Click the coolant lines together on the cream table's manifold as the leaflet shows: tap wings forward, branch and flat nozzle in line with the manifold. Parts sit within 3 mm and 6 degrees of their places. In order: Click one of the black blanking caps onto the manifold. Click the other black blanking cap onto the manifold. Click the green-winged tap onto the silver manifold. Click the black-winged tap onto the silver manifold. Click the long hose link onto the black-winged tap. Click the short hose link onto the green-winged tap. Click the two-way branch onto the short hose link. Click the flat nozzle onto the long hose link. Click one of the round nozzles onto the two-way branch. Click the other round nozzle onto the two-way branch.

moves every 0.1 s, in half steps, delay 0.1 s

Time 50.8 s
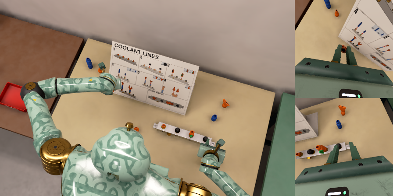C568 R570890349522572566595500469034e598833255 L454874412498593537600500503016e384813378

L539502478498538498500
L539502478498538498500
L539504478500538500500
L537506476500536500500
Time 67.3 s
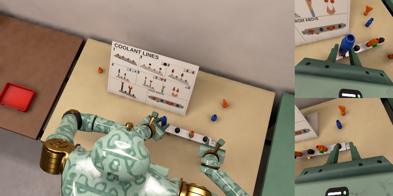C568 R570890349522572566595500469034e598833255 L516892373555568548566500425034e415852363

hold
hold
hold
hold
R509498525500496500515 L491484491
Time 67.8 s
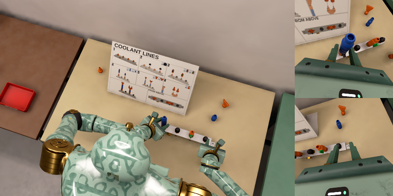C568 R570890349522572566595500469034e598833255 L516892373555568548566500425034e415852363

R518498554500490500500 L478468483
R523512579500482500500 L463462486
R526528591500476500500 L450466498
R528540594500474500500 L434472517502498498500
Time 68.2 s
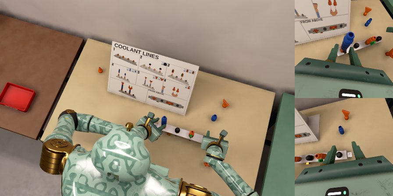C568 R574892361516572567597500477049e599834261 L511886370555568548566500425034e412851363

R527544586500476500500 L422476533502498496500
R521540565500482500500 L415482543502498496500
R513530544502488500500 L414488547504496496500
R506516521 L418490545504496496500
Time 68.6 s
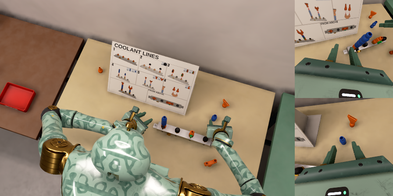C568 R578900378505572569600500492049e598838274 L494882377555566550567500426034e395845365

L427492542
L444494534502500498500
R500500500 L461496524
L479496512
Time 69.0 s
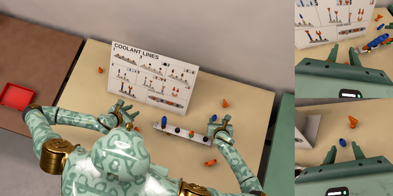C568 R579902379504572570600500493049e597838276 L480881386556564552568500427034e377834363

L494498503500498500500
L500500500
hold
hold
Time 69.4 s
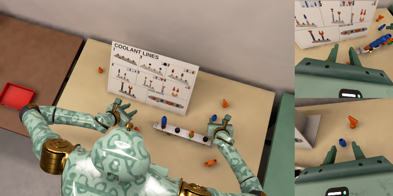C568 R579902379504572570600500493049e597838276 L479880386556564553569500427034e377834363

R495518508
R492538517
R493544525
R497540528498500498500
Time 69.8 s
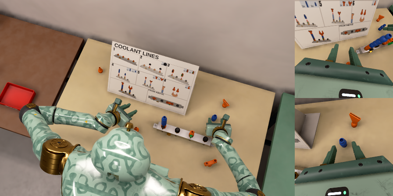C568 R578907382504572569600500494049e595841278 L479880386555564553569500427034e377834363

R499530526
R500522518500500500500
R501510510
hold
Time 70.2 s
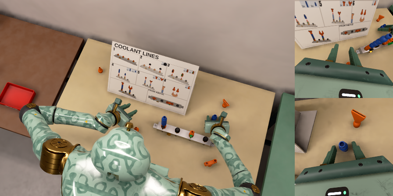C568 R578913387504572569600500494049e591845284 L479880386555564553569500427034e377834363

hold
R500500498500500500460
R500500500500500500460e494506495
R500498500500500500460e494506497
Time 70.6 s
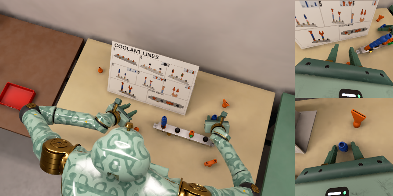C568 R578913387504572569600500494024e590845284 L479880386555564553569500427034e377834363

R500498500500500500490e498502498
R500500500500500500490
R500500498500500500490
hold
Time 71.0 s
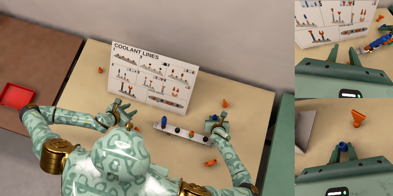C568 R578913387504572569600500494024e590846284 L479880386555564553569500427034e377834363

hold
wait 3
R498472498
R492442495
R474422483
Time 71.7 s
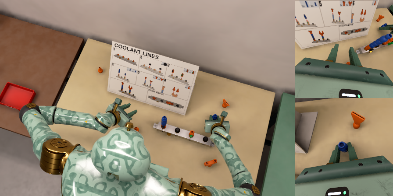C568 R577908386505572569600500494024e592843282 L479880386555564553569500427034e377834363

R453416469
R438416457
R431422452
R427434450
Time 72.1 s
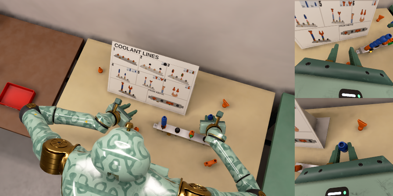C568 R568892379505572569600500494024e596840278 L479880386556564553569500427034e377834363

R425448449
R436470457
R453490469
R474500483
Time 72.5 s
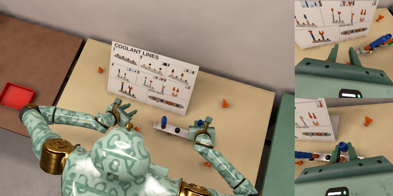C568 R554883369504572569600500494024e595841274 L479880386556564553569500427034e377834363

hold
hold
hold
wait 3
R486508484
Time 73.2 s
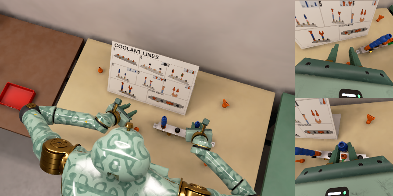C568 R552884368504572569600500494024e594842274 L479880386555564553569500427034e377834363

R475518471
R477530471
R488536485
R495536493
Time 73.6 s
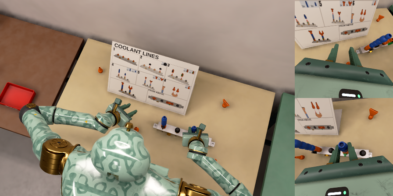C568 R548888364504572569600500494024e593844271 L479880386556564553569500427034e377834363

R498532498
R500526498e489510493
R500522498
R500522496
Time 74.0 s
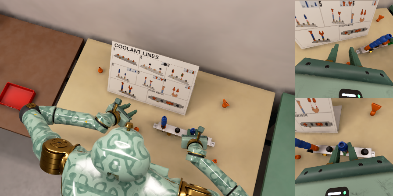C568 R548894364504571570600500494024e590846269 L479880386556564553569500427034e377833363

R500524498
R500524498
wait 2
R500514498
R500504498
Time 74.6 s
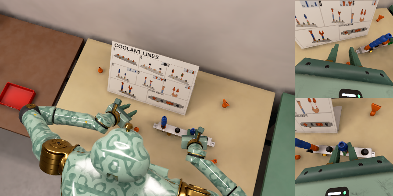C568 R548894364505571571600500494024e590846269 L479880386556564553569500427034e377834363

R498498498
R498492498
hold
hold
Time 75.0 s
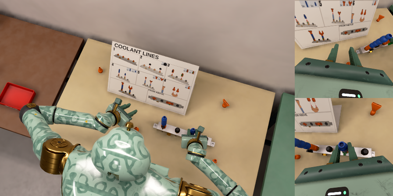C568 R548894364504572569600500494024e590847270 L479881386555565553569500427034e377834363

R498494498500500500510
R498496498
hold
hold
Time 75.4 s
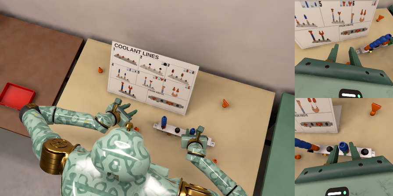C568 R547893363504572569600500494034e590846270 L479880386555564553569500427034e377834363

hold
hold
hold
R500480482
R500460466
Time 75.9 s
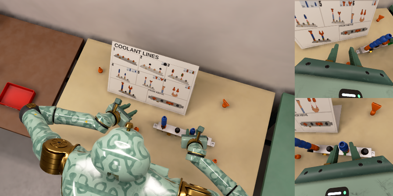C568 R548893363504572569600500494034e590846270 L479880386555564553569500427034e377834363

R508452451498496500500
R519458442494490501540
R538478432490482501540
R553498425486476500536
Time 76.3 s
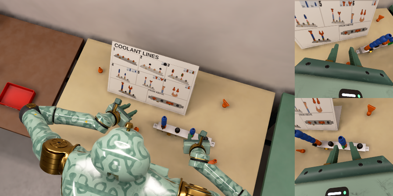C568 R549885354502573568600500497048e597838264 L479880386556564553569500427034e377834363

R562516418482472498500
R562530416482470498500
R559542420482470498500
R555548426484472498500
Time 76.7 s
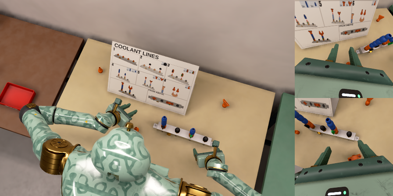C568 R563888336489582557598500519084e608807254 L479880386556564553569500427034e377834363

R545540443488480497500
R531530459492490497500
R515518477496496500500
R505506492
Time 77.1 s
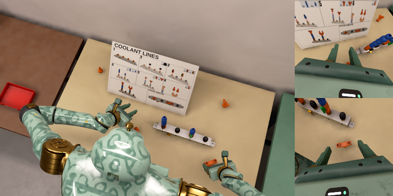C568 R570895326484585549595500530084e609801252 L479880386555564553569500427034e377834363

hold
hold
hold
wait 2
R493520507
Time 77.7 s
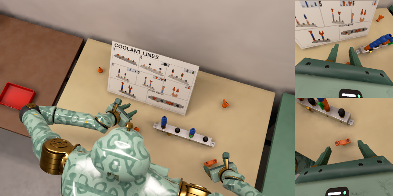C568 R571896325484586549595500531084e609801252 L479880386555564553569500427034e377834363

R486540515
R486548521
R487546523500502498500
R492538519
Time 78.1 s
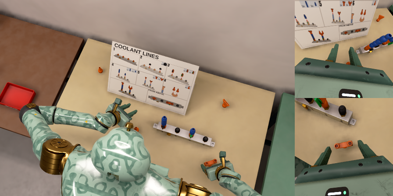C568 R569904328484586549595500531084e607810253 L479880386555564553569500427034e377834363

R494526513
R497514506
hold
hold
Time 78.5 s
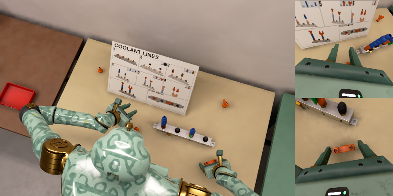C568 R568909330485586549595500530084e605818255 L479880386555564553569500427034e377834363

R500498500500500500460
R500498500500500500460
R500498500500500500460
R498500500500500500460
R500500500500500500490
